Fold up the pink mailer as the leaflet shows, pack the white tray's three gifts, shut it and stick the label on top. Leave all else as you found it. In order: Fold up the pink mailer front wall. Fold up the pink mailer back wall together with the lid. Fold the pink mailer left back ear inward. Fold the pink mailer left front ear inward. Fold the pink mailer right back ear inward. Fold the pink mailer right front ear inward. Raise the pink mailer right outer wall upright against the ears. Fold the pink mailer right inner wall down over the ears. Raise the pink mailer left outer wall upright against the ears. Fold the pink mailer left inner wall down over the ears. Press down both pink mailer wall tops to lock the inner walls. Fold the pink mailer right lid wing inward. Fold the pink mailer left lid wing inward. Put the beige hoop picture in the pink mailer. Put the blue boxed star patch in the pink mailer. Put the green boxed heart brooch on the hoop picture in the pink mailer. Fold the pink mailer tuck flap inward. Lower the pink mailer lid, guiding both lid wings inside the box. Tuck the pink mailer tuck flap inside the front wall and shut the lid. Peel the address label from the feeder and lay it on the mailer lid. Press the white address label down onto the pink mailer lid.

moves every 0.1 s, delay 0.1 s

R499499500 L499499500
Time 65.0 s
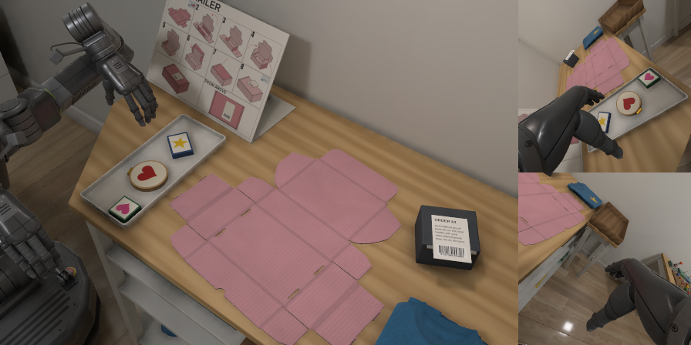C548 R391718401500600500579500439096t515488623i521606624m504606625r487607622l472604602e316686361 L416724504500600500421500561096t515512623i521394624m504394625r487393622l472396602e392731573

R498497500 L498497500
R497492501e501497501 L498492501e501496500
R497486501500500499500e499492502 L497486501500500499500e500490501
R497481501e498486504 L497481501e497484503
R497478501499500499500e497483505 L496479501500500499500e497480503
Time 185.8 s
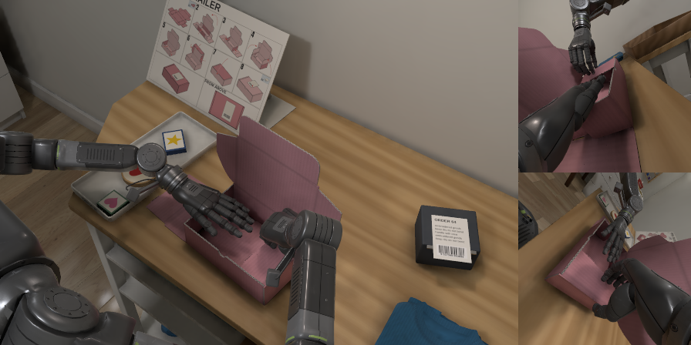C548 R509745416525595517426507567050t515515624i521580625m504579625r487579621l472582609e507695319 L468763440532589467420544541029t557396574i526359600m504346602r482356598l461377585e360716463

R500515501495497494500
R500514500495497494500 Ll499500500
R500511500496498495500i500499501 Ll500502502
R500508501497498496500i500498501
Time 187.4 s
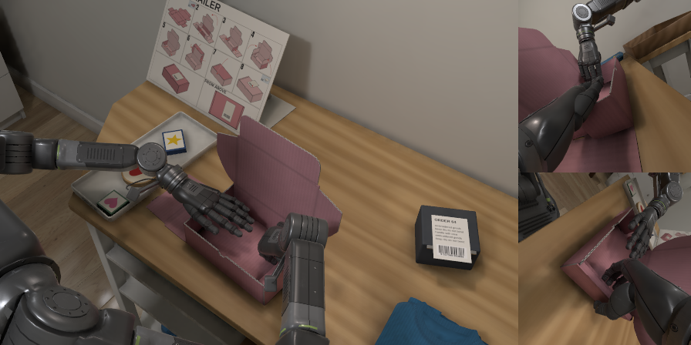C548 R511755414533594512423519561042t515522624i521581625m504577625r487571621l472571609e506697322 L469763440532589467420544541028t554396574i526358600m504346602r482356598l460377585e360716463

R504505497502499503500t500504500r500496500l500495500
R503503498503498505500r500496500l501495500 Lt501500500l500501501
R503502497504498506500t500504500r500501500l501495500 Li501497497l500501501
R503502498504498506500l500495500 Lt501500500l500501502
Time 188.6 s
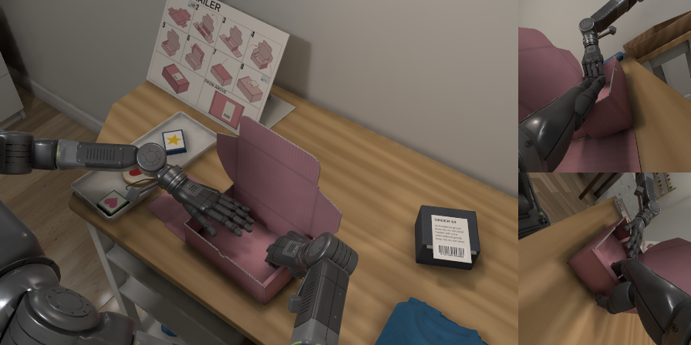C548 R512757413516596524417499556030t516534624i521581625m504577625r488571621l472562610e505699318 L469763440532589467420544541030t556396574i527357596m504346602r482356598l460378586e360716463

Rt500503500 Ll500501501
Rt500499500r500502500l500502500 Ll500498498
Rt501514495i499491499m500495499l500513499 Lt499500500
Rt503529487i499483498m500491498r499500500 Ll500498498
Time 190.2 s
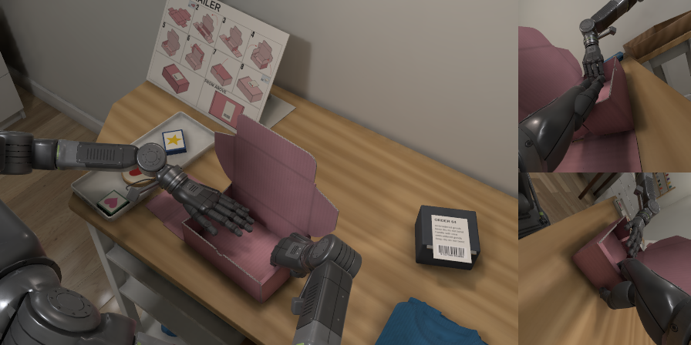C548 R514757412516596524418499557003t516548621i521567624m504566623r488564620l472569609e505698318 L469763440532589467420544541030t556396574i527357596m504346602r482356598l460377586e360716463

R495499504499500499500l500498500 Lt501501500l499496493
R494499504497500497500t504527484l500499500 Lt503501500l499497493
R494498505495500495500t503526484l500501500 L496505498
R494497505493499493500 L496493498l500500498
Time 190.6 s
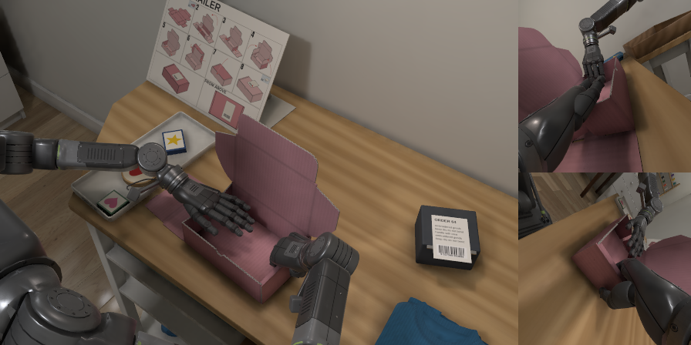C548 R513758412519596520418505557003t516548621i521567624m504565623r488564620l473568609e505698319 L469763440531589467420543542030t557397574i527357596m504346602r482356598l459373578e360716463

R494498505492499491500t503528484i499484495m500491497r500497499l500498500 L494479502t500500501l500501500
R496498503491500490500t503525486i499484495m500492497l500498500 L490464510500498497500t495498500l501502504
R496498502491500490500t501518491i500488497m500494498r500499500 L482461520501495497500t497499500l501502506
R497498501491500490500t501517492i500489497l500501500 L474469529502492497500t499500500
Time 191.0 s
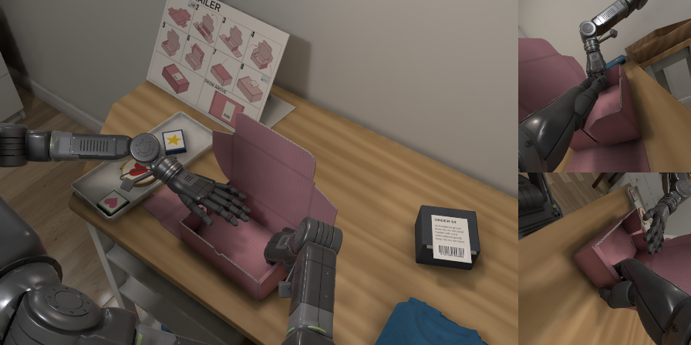C548 R512757414533594508420524555004t516547622i521567624m504565623r487563620l473567609e507696324 L463750445535589469419545538029t554396574i527357596m504346602r482356598l460375581e353712467

R497499501491500490500m500495498 L469479535502491497500e460484511
R497500501491500490500t501522488i500487496m501495498 L467483538503491497500l500502503e459484508
R497500501492500491500t502527485i500486496m501494498l500499500 L468483539503491497500e461484505
R498499501494500492500t502531481i500484495m501493497r500499500 L468483539503490497500e461485502
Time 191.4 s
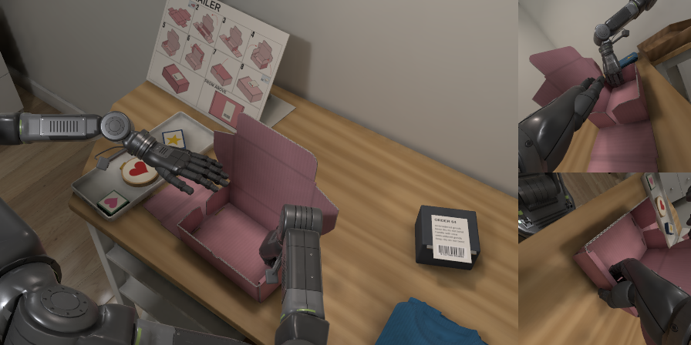C548 R512757414545589497424540551005t517546623i521567624m504565623r487563620l473567609e507695329 L451743461542588478417547529030t555396574i527357596m504346602r482356598l460377585e337705471

R499500500496500495500 L468484538503490497500e463485501
R499500500497500497500t501532481i500483495m500491497r500497500l500498500 L468484537503490497500e465484499
L471485534502492497500e470485498
Rr501500500l500499500 L477488528502493498500
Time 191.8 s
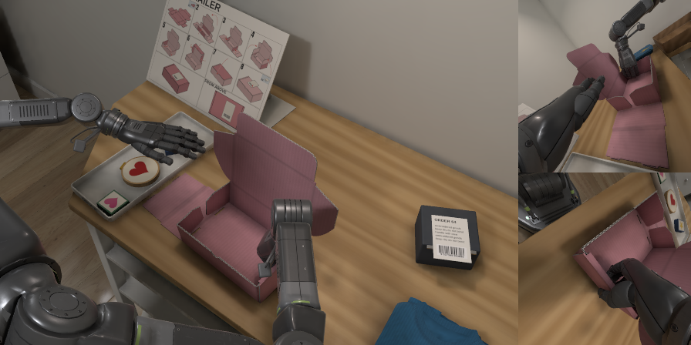C548 R512757414547588495425543550005t517546623i521567624m504565623r488560620l473565609e507695331 L438737476548587487416550520030t555396574i527357596m504346602r482356598l460377585e323699470

Rr500505501l500501500 L485493518501496499500
L493496508
Rt500532481r500499500
R500500499
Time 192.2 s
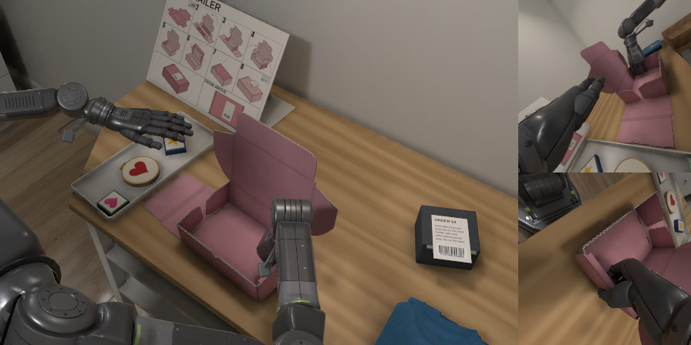C548 R512757414547588496425542550005t517546623i521567624m504565623r488564621l473566609e507695331 L436735480549586489416550518030t555396574i527357596m504346602r482356598l460377585e319697470

L500499499
Rr500501500l500499500
hold
L500499499
Rt500531481r500498500l500501500 L501499498500499500500
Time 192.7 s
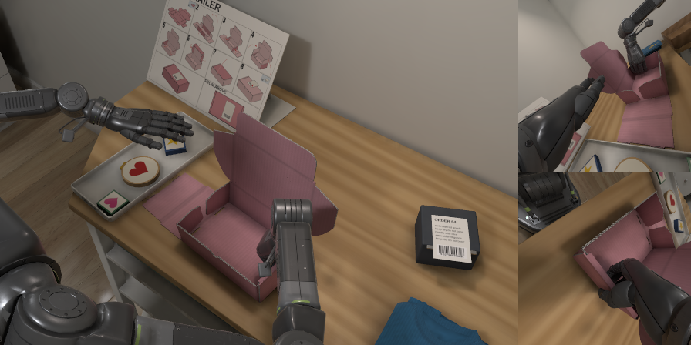C548 R512757414547588496425542550005t517546623i521567624m504565623r488563621l473566609e507695331 L436735480549587489415550518030t555396574i527357596m504346602r482356598l460377585e319697470

hold
L500499499
Rr500504501l500499500
hold
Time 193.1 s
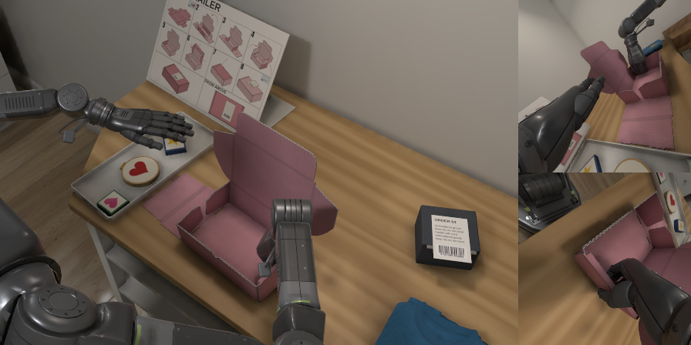C548 R512757414547588496425542550005t517546623i521567624m504565623r488562621l473566609e507695331 L436735479549586489415550518030t555396574i527357596m504346602r482356598l460377585e319697470

hold
Rt499531482r500498499l500501500 Lt509506503i499503505m500502502
Rr500496499 Lt522530519i497512513m500510509r501504505l501501501
Lt516559537i495527523m500524518r503513512l503505506
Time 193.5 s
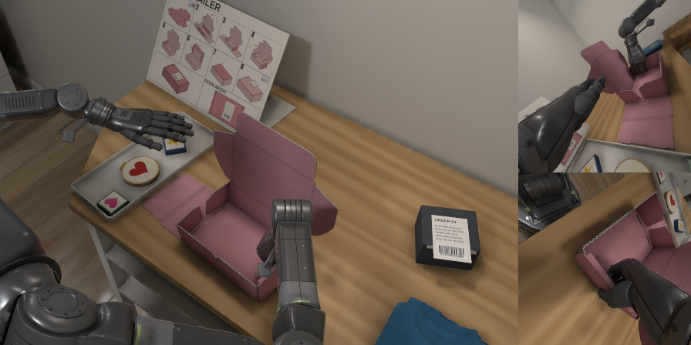C548 R512757414547588496425542550005t517546623i521567624m504565623r488562621l473566609e507695331 L436735480549587489415550518035t566405580i526361602m504350605r482356599l460377586e319697470

Lt484583544i496529520m500537519r504529520l507508509
Rr500503501l500499500 Lt445586532i497520512m500534513r504525516l510515514
Lt448555515i499513506m500522506r502517509l508511509
Lt468531500r501512504
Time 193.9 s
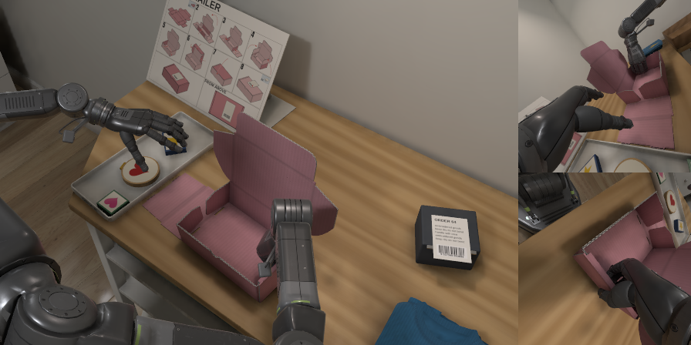C548 R512757414547588496425542550005t517546623i521567624m504565623r488564621l473566609e507695331 L436735479549587489415550518096t525504626i521393624m504391625r487386620l471393601e319697470

Rt498531482r500499500 Lt489513497l502504503
Lt492500500i500502501m500504500r500507501l501502502
R501498500496500501500 Lt494491500i500507501m500509499r500509501l501505503
R503496502493500504500m501490497r500502500l500501500 Lt496488501i500511501m500512500r500513501l501508504
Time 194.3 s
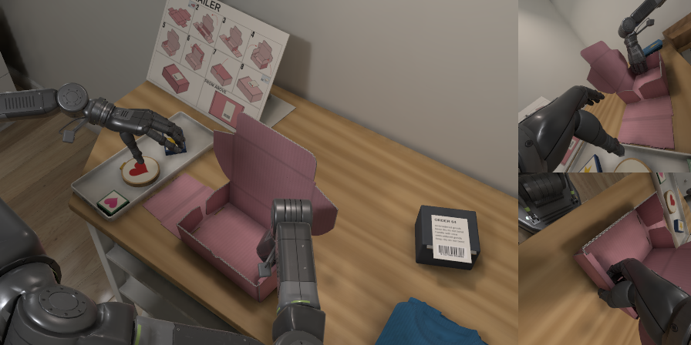C548 R512757414546589495424542550005t517546623i521567624m504565623r488562621l473566609e507695331 L436735479549586489415550518094t516506625i521397625m504397625r487396621l472398603e319697470

R505494504490500506500 Lt499489500i500513500m500512500r500513500l500508504
R505493505487500508500 L500500499t500490500i500511500m500512500r500511500l500508504
R505492506486500510500t497531482r500497499l500499500 L498506496500501498500t500490500i500512500m500512500r500511500l500508503
R505492506486500511500r500495499 L495513492500501497500t500490500i500511500m500512500r500512500l501511502
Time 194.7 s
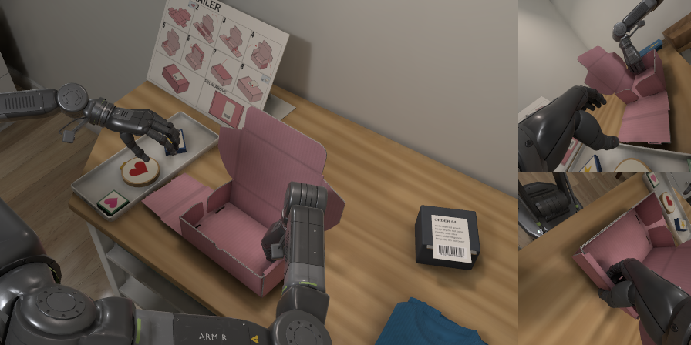C548 R514754416532593480418538543005t517546623i521567624m504565623r488563621l473566609e507693341 L436737479550586489416551518061t515491625i521416626m505415625r487414622l473412609e319698469

R505492506486499510500 L493521487499501495500i500504500m500501500r500506500l500507500
R505491505486499510500m501490496r500501500l500501500 L492524484498502494500t500502500i500501500m499501500r500501500l500500499
R504493504488499508500r500505501 L492523486498502494500t500499500i500502500m499503500r500502500l499498498
R502495503490500505500 L494518489499501496500t501490499i500507500l500502499
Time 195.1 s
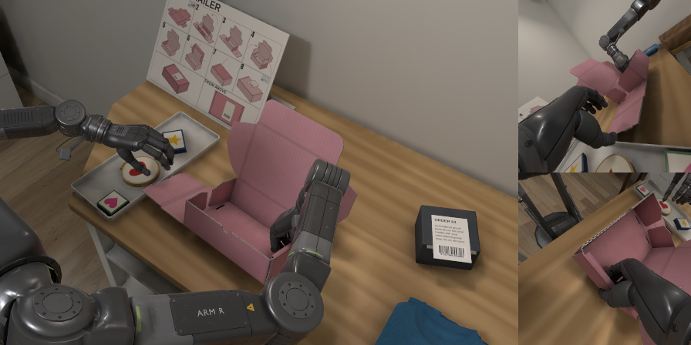C548 R515751418519592465413532537005t516546623i521566624m504565623r488564621l473566609e504691356 L433746473556581486421558519053t515487625i521420625m504419625r487419622l473415609e317706463

R501497501494500502500i500484495r500499500l500499500 L500509490500501498500t500500499i500501500m500501500r500502500l500501500
Rr500495499 L505503490t500497500i500502500m500502500l500502500
Rt498525486i500489497m501491497r500495499 L510499489t499503500i500498500m500501500l500501500
Rt497519490i500492498m501492497r500498499l500501500 L512499488t500501500
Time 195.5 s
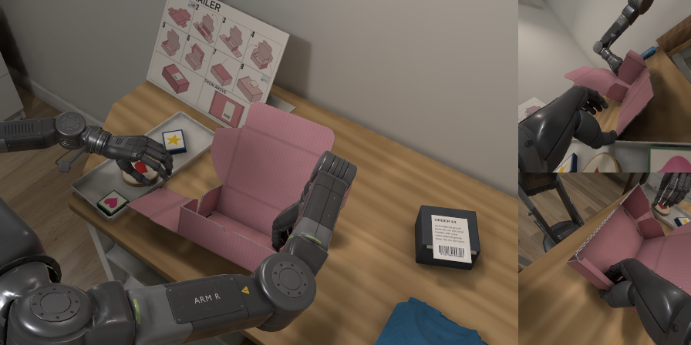C548 R515751418518591462412532536005t515546623i522566624m504566623r488564621l473565609e503690360 L435748469557581486421559519048t515484624i521422626m504421625r487420622l473418609e317709461

Rm500492498r500499500 L512498489
Rt497520490 L509498491
R499501497502499497500t498522489r500498499 L505497493e503497504
R497502496505499495500t499526486i499489497m501491497l500499500 L501497495501501501500
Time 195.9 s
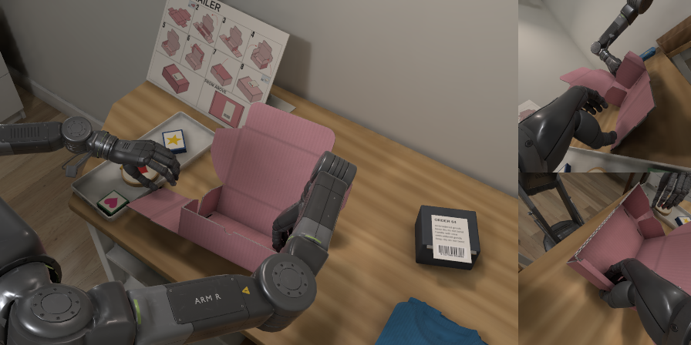C548 R515751418519591463413533536006t514545623i522566624m504565623r487564622l473567609e503690359 L439748467557581486421559519049t515485624i521421626m504421625r487420622l473418609e320709462

R495504494508500492500t501530483i499487496m501490496r500497499 L500497495501502502500
R495504493510500490500t501531482i499486496m501489496r501495499 L501496494501502503500
R494506492511500489500i500486496 L501496494501502503500
R494506493511500488500r501496499l500501500e506502467 L500496495
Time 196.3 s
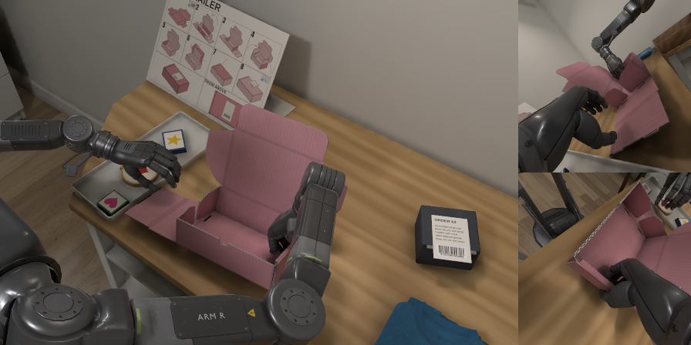C548 R513753416531592478417538542006t514545623i521566624m504566623r488564621l473566609e506693346 L439747465553583485420555523049t515485624i521421626m504421625r487420622l473418609e320706464

R494507493510500488500r500498499 L499498497500501501500
R495507494510500488500
R495509494509500489500t501531482r500497499l500499500
R496510495508500490500r500496499 L501498499500500501500
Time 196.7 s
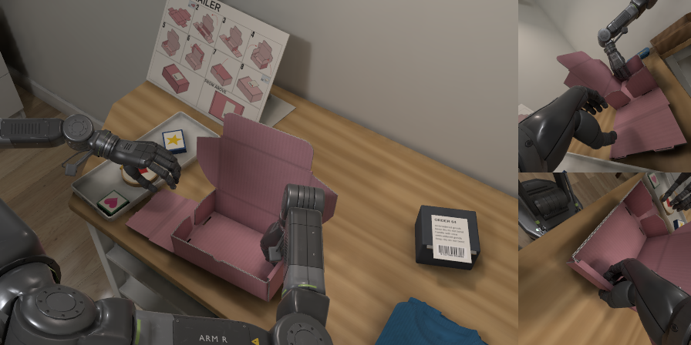C548 R512756414543590493423541548006t515545623i521566624m504566622r488564621l473566609e508694334 L439746464553584485420555523049t515485624i521421626m504421625r487420622l473418609e320706465

R498511497504500492500 L506490495501502504500
R500510498 L511481491503504508500
R501507500t500530483r500497499l500501500 L513476489504505510500
L514476488504505511500
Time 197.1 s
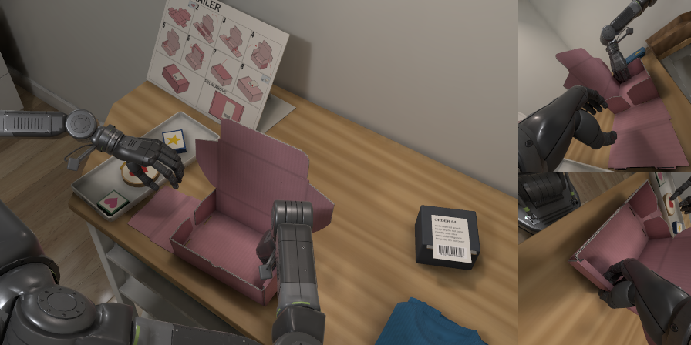C548 R511757414546589497424541550006t515545623i522566624m505566622r487563621l473566609e507695330 L442741461544588486416547528049t515486624i521421626m504421625r487420622l473418609e325699471

L516479486503505511500
L519480484504505512500
L520483483505505513500
L520484482505505513500e540489512
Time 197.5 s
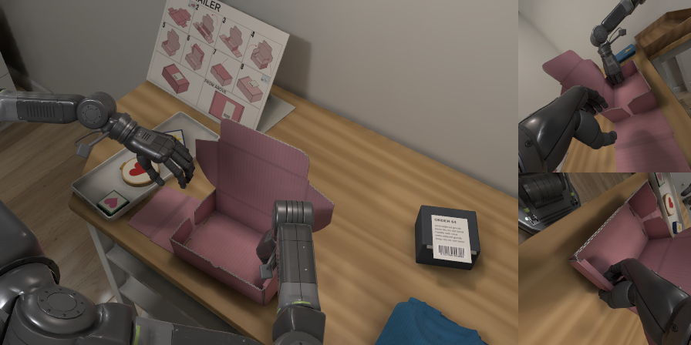C548 R511757414546589497423541550006t515545623i522566624m505566622r487563621l473566609e507695330 L449732454526596489412528538049t515486624i521421626m504421625r487420622l473418609e338694477

L521487481505505512500e542490509
L521490481506505511500e544491506
L522492479506505511500
Rt506535478i499484495m500491499r501498500l500499500 L522494479506505511500
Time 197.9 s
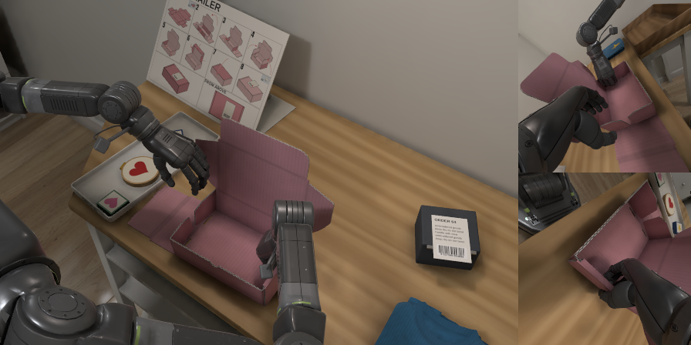C548 R511757414546589497423541550006t515545623i522566624m505566622r487563621l473566609e507695330 L456729448511599495411512545049t515486624i521421626m504421625r487420622l473418609e355690480

L522496479505505511500
L521499480505505510500
R501507499r500499500 L518501483505505508500
L513501487504504505500
